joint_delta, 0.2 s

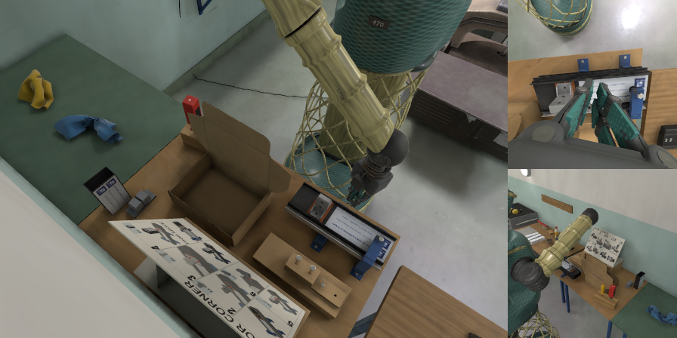R joints 113 1 50 106 -74 -48 -61, 593 164 186, 0 0 -100, 47 88 0, 9. Torso joints 827. Base. Camera 1102 125 988, -46 -27 -84, -51 86 0

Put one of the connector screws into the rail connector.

R493530482549452513399491 B500500500
